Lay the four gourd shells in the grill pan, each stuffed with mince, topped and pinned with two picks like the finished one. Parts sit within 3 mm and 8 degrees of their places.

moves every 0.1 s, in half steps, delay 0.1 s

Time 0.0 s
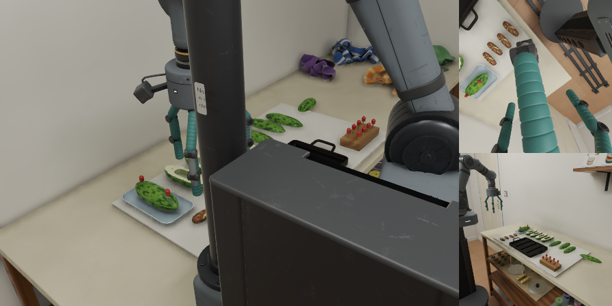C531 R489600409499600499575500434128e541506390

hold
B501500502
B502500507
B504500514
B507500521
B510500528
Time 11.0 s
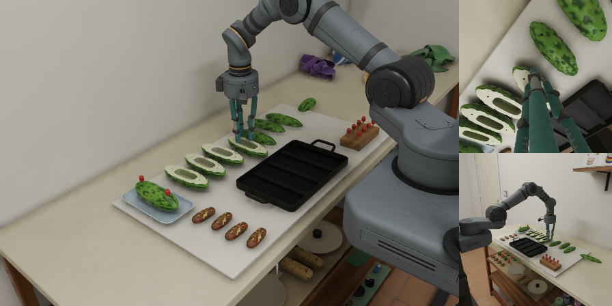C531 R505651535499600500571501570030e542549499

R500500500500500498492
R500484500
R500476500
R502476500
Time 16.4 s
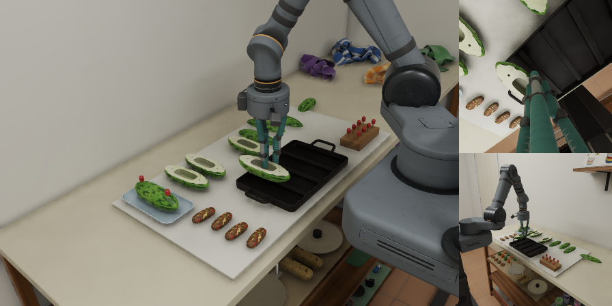C531 R521642483499600501566500575018e557523468

R508516488
hold
hold
hold
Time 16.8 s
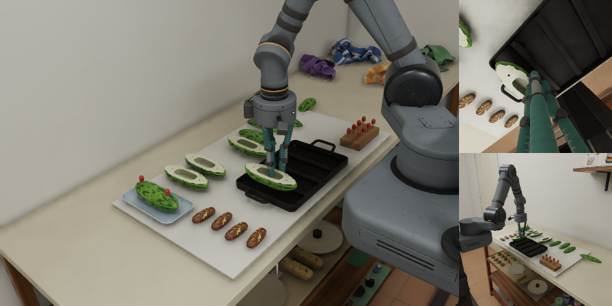C531 R525645477500600500566500575018e557523467

R502504502
R505510503
R505518503
R502522502
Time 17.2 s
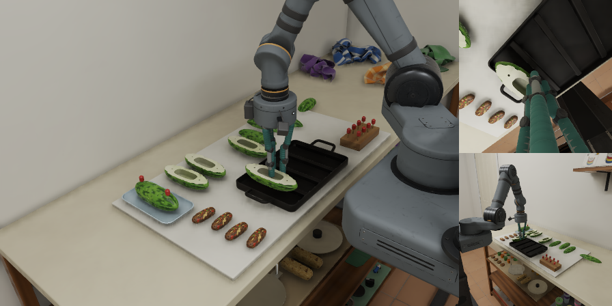C531 R525646478500600500566500575018e556523467

R500524500
R500524500
R500518500
R500510500
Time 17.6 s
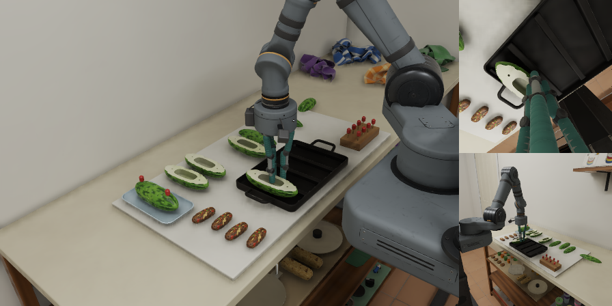C531 R525651478500600500566500575018e553526469

R500502500
hold
hold
R500500500500500500511
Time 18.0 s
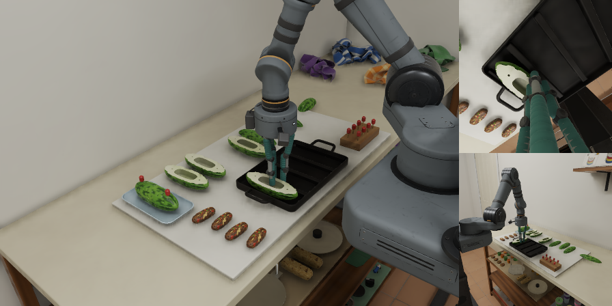C531 R525653478500600500566500575018e552527469

hold
hold
hold
hold
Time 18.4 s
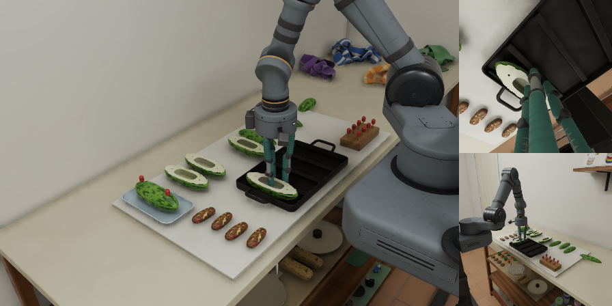C531 R525653478500600500566500575029e552527469

hold
R500492500
R500476500
R487468509
R466468525
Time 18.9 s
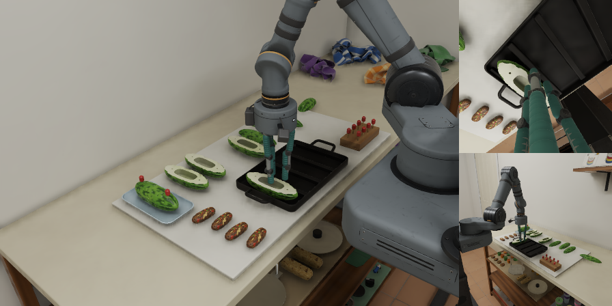C531 R525649478500600500566500575029e554525469

R439474543
R419482557500502500500
R412490562
R410494562502502500500
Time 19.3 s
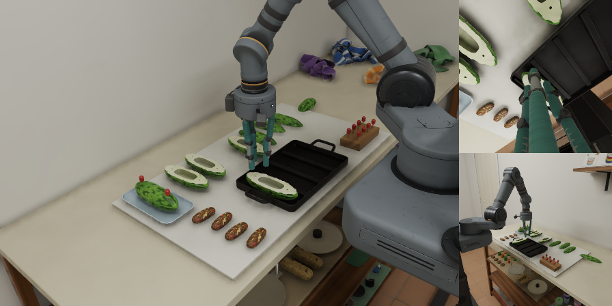C531 R511644488500600499567501574029e550526472

R410498562
R409500565502502502500
R416504561502502502500
R429510553502502502500
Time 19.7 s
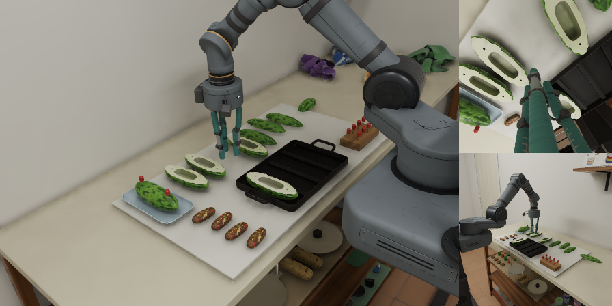C531 R492643501500600499568500573029e536535478

R446516537
R467520521
R486516511
R495508505
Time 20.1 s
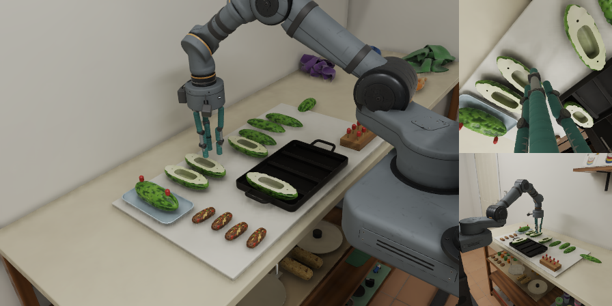C531 R482647508501600499568500573029e527544483

hold
hold
hold
R498506498
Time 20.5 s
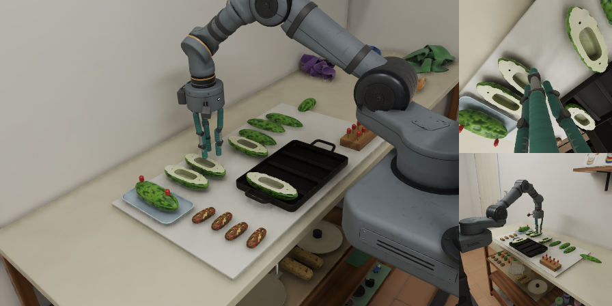C531 R482648508500600500568500573029e526545483

R495514497
R495524497
R498528498
R500524500
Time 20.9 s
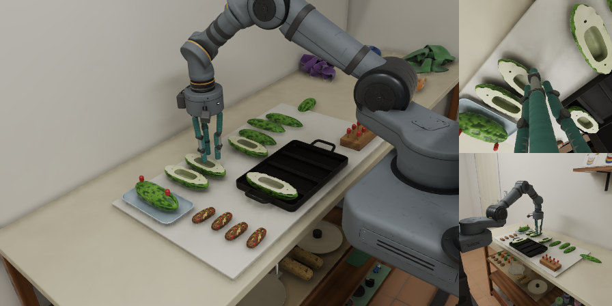C531 R481651508500600500568500573029e525546483

R500512502
hold
hold
R500500500
hold
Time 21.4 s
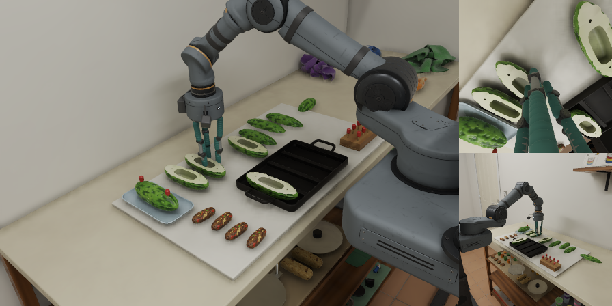C531 R481654508500600500568500573030e525548483

R500502500500500500488
hold
R500500500
hold
hold
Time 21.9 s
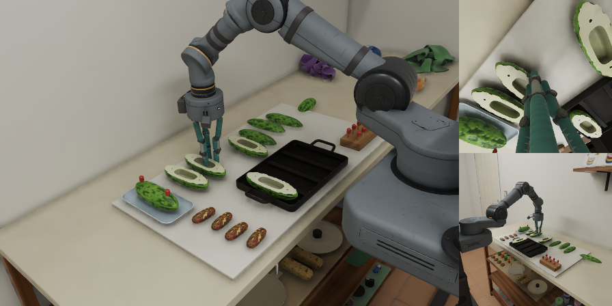C531 R481654508500600500568500573019e525548484

R500500500500500500497
hold
hold
R500496500
R500484500
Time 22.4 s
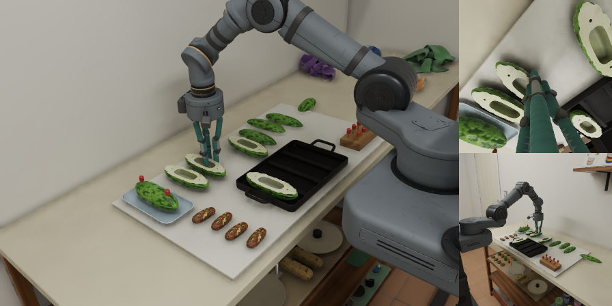C531 R481654508500600500568500573018e525548483

R504470499
R517456495
R537448489
R565456479
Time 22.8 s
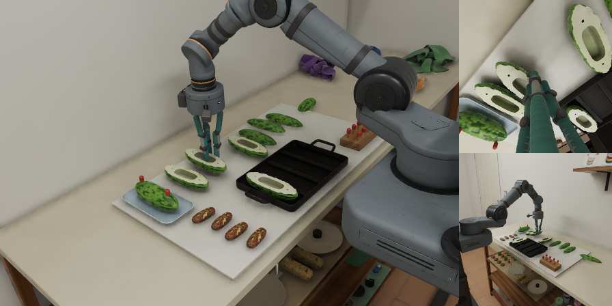C531 R483648507500600500568500573018e527544482

R586470473500498500500e573448486
R596484471
R600492470498498498500
R600498468
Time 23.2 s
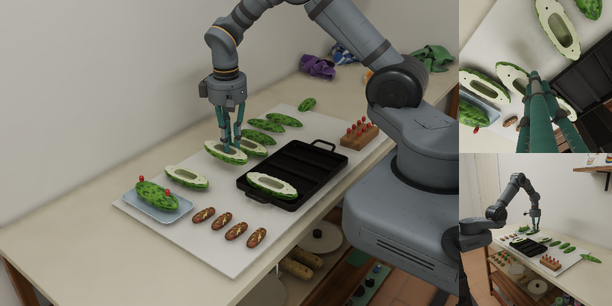C531 R499641503499600501568500574018e542533479

R599500466498498498500
R600502468
R598506471
R584512473498498498500
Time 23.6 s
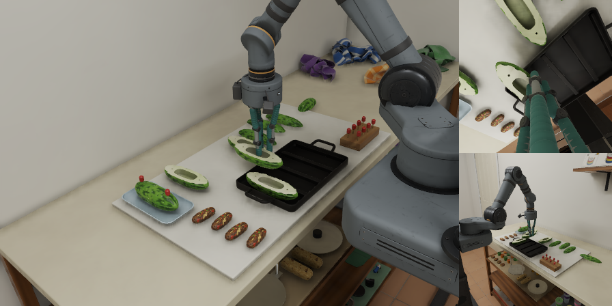C531 R521641496499600501567500574018e557525475

R567518477
R544520485
R523520493
R510514498
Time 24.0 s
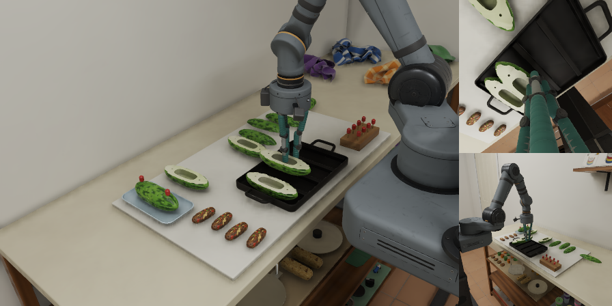C531 R536644491499600500566500575018e565522474

hold
hold
hold
R498504500
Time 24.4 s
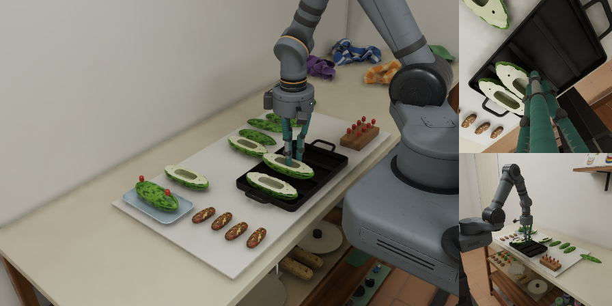C531 R537646491500600500566500575018e564523475

R496510501
R496514501
R498516498
R500518500
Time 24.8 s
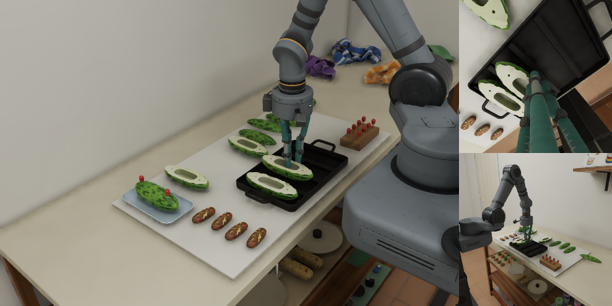C531 R536648491500600500566500575018e563524476

R502518500
R500512500
R500508500
hold
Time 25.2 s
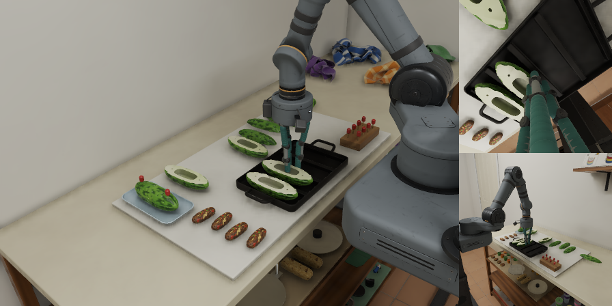C531 R536652491500600500566500575018e560526477

hold
hold
R500500500500500500511
hold
hold
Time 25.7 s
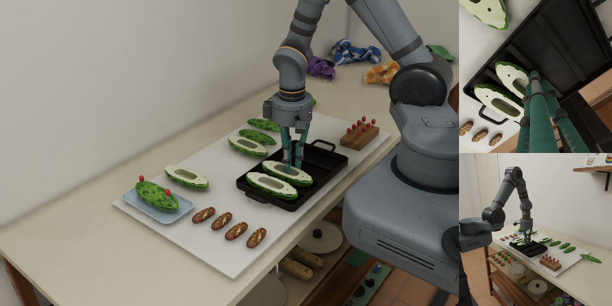C531 R536652491500600500566500575019e560526477

hold
hold
hold
R500492500
R500476500
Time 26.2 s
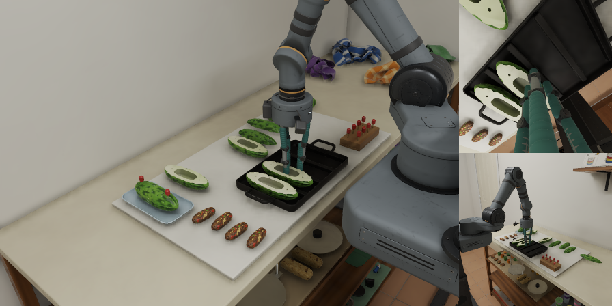C531 R536652491500600500566500575029e560526477

R494468511
R482468532500502500500
R466474556
R455482574500504500500
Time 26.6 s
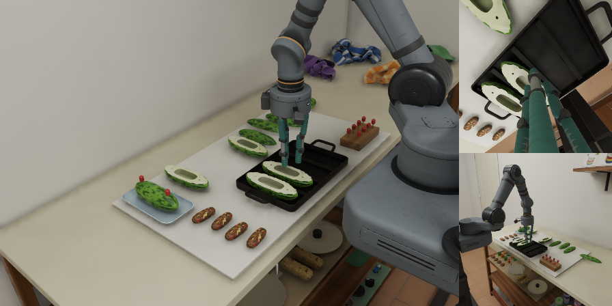C531 R535646494500600500567500574029e563524476

R451490583
R449494585502504500500
R449496585
R448500586502502500500
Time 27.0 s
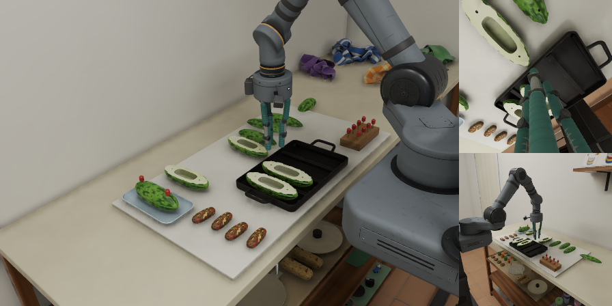C531 R524643511500600499569501573029e557529484

R452506579502504500500
R459510569
R469514551502502502500
R481518530502502502500
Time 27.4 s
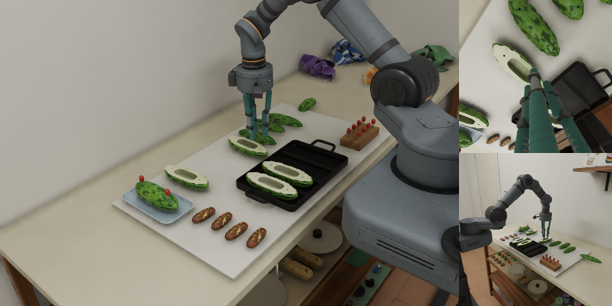C531 R514644527501600499570500571029e549538494

R492514514
R497506505
hold
hold
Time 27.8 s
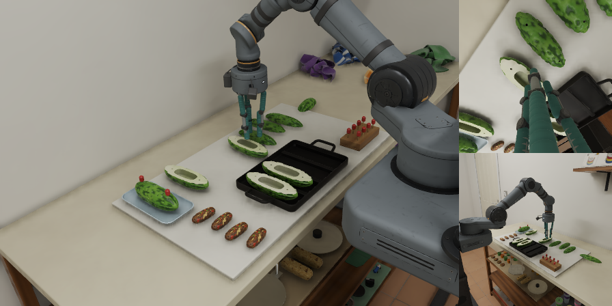C531 R512647532500600500571500571029e547542496

R500512500
R502522500
R502528500
R500528500
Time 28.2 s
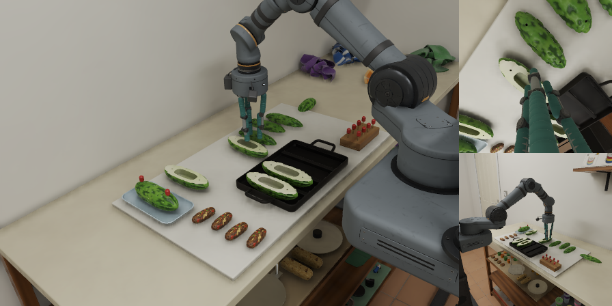C531 R512649532500600500571500571029e546543497

R498520498e501518504
R500512498e502510502
hold
hold
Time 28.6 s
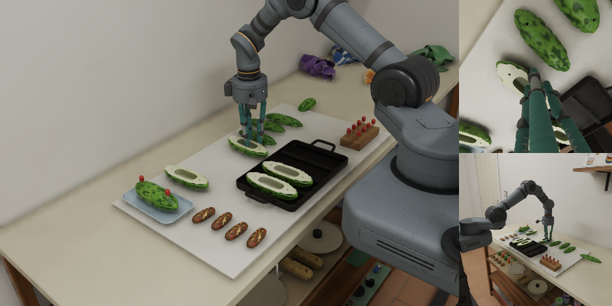C531 R512654532500600500571500571029e546546498

R498500500
hold
R500500500500500500488
hold
hold
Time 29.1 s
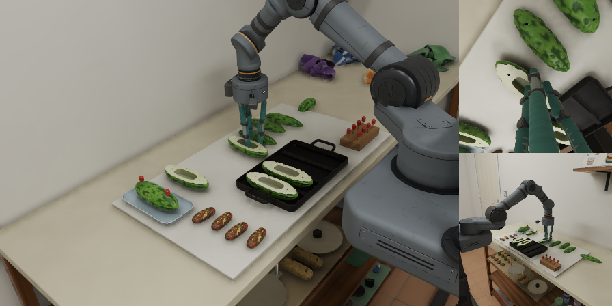C531 R512654531500600500571500571029e546546498

hold
R500498500500500500497
R500486500
R502468500
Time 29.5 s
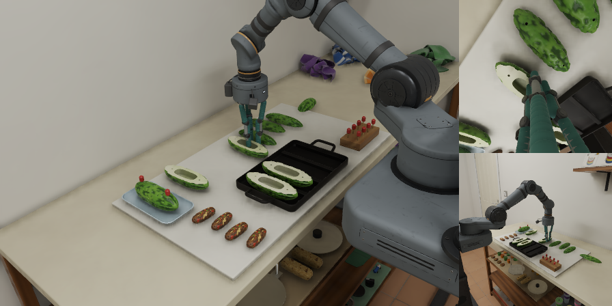C531 R512654531500600500571500571019e546545498

R511448492
R523436481
R548442462500498500500
R571456445500496500500
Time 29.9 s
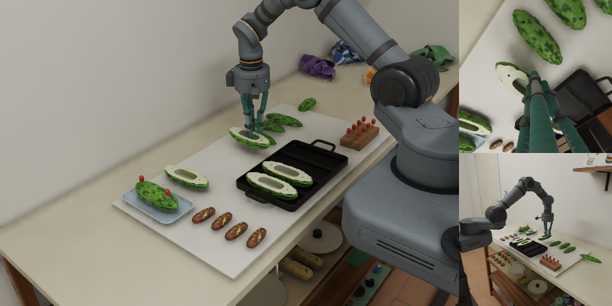C531 R514644530500600500571500571018e550539494

R585474436500496500500
R587490432498496498500
R586504430498496498500
R583512435498496498500
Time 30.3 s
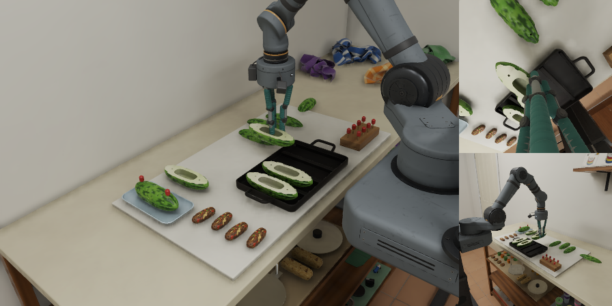C531 R529638519499600501569499573018e564526485

R572524443
R555534457498498498500
R531536473498496498500
R512530489
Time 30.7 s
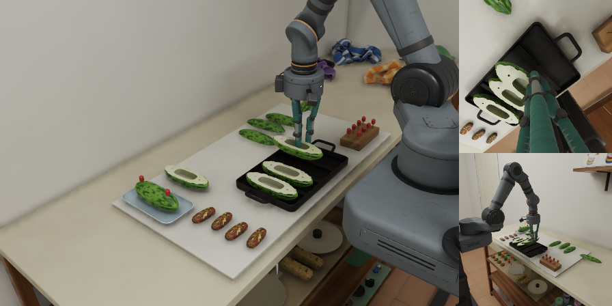C531 R546643505500600501567499574018e572522480

R504516497
R502504498498500500500
hold
hold
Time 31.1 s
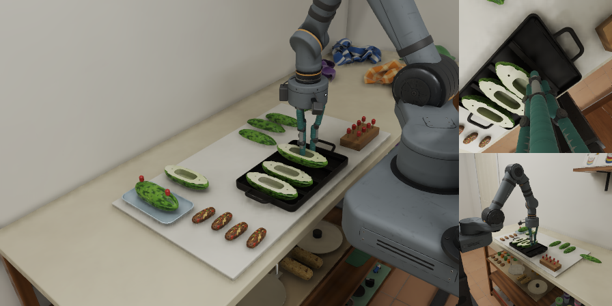C531 R548647504500600500566500575018e571523481

R498504502
R497510505500502500500
R496516503
R498518500e495514507
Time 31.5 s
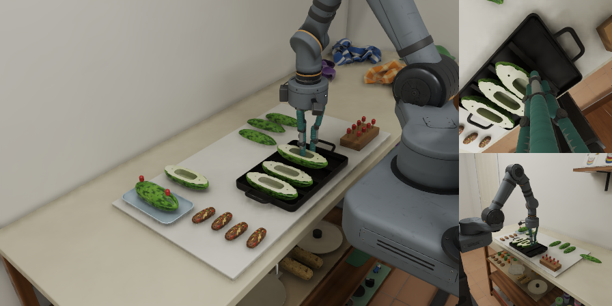C531 R548648504500600500566500575018e571524482

R500518500
R502516500
R500512500
R500508500
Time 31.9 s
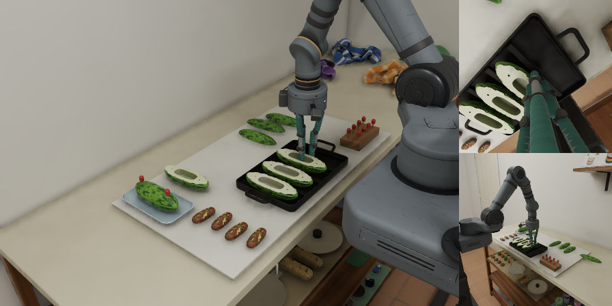C531 R548652504500600500567500575018e569527484

hold
hold
hold
R500500500500500500511
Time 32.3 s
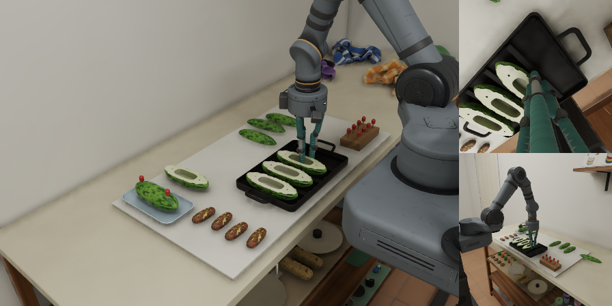C531 R548653504500600500567500575018e569527484

hold
hold
hold
hold
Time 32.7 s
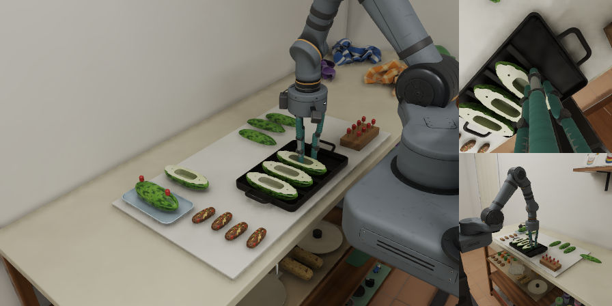C531 R548653504500600500567500575029e569527484

hold
R500492500
R500478500
R485468499
R460466496
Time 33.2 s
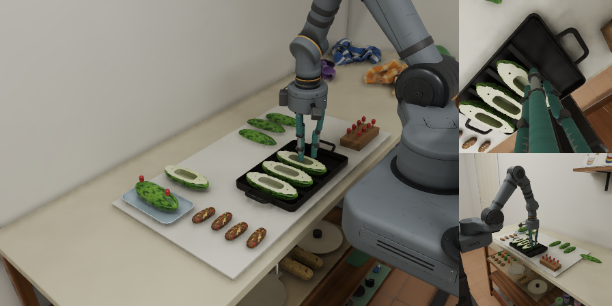C531 R547650504500600500567500575029e570526483

R435474492500498498500
R415484490
R404492490500498500500
R400496489
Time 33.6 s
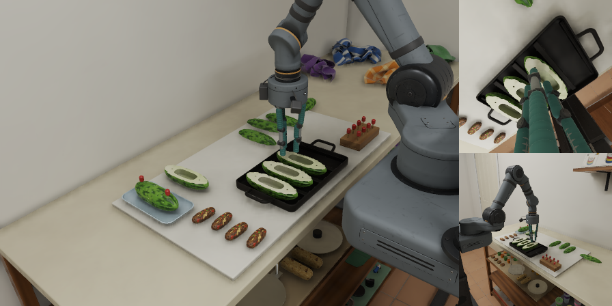C531 R535645503500600500566500575029e564525480

R400496489
R402496489500498500500
R402498489
R400498489502498502500
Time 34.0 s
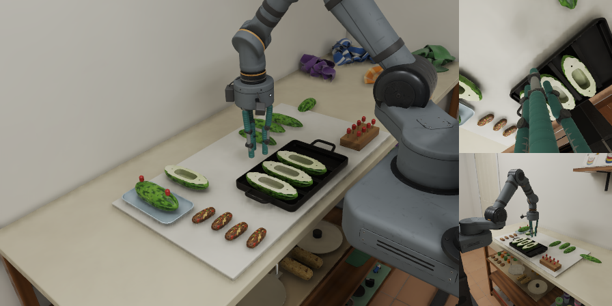C531 R514644500501600499565500576029e550529479

R400498489
R402496489500498502500
R402498489500498502500
R402502491
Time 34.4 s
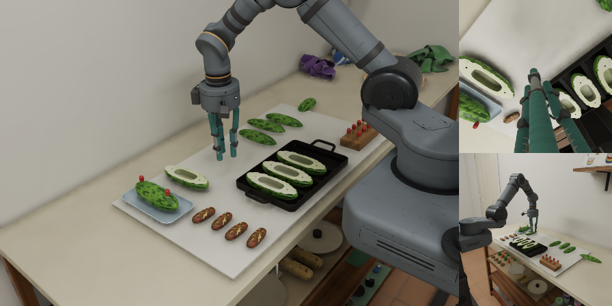C531 R493643497501600500564500577029e535535477

R409506491502498502500
R421512491
R444516493500498502500
R467518496500498502500
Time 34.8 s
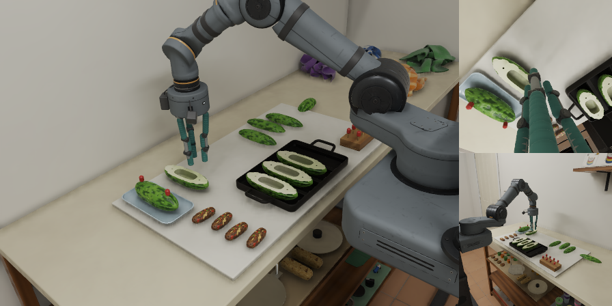C531 R473644495501600500563500578029e521543474

R486514501
R496508501
hold
hold
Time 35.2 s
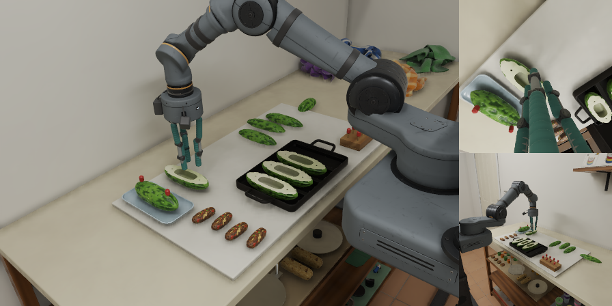C531 R469647495500600500562500578029e517547474

hold
R500506498
R502516498500498500500
R502526498
R500530500
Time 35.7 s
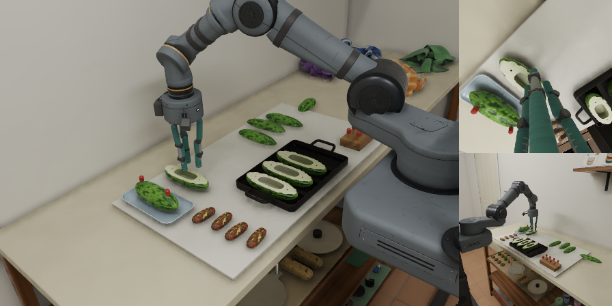C531 R469649494500600500562500578029e517547474

R500522500
R500512500
R500504500
hold
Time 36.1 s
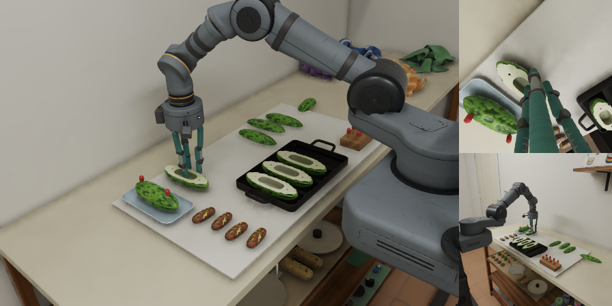C531 R469653494500600500562500579029e516550475

hold
R500500500500500500488
hold
hold
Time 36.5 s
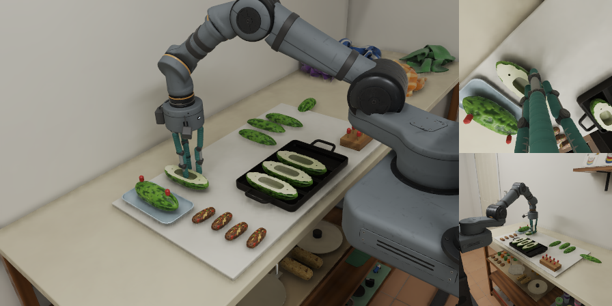C531 R469654494500600500562500579028e516550475

hold
R500492500500500500497
R500478500
R509460502
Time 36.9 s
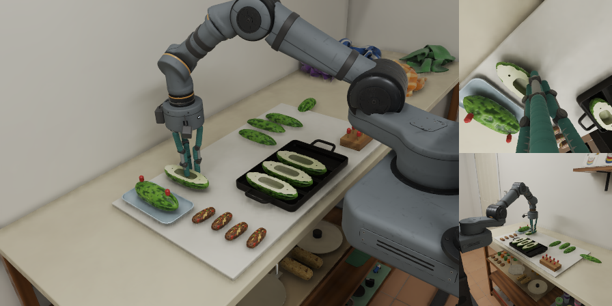C531 R469653494500600500562500579018e516549475

R522444506
R549444513500502500500
R577456520
R596472524e579458517
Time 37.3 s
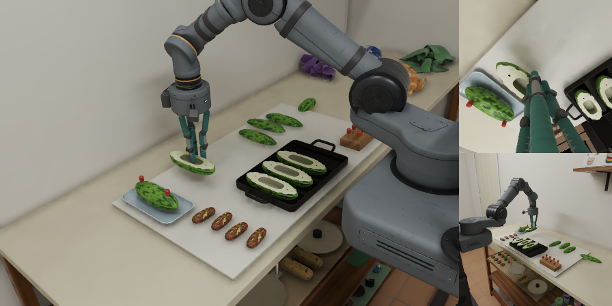C531 R476642496499600501562500578018e522542474

R603486525498502498500
R605494524
R605498524
R605500524500502498500
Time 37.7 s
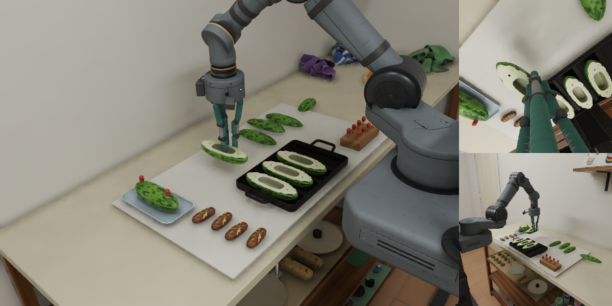C531 R495639501499600500563500578018e539533478

R605500524
R605500524
R605500526498502498500
R605500526
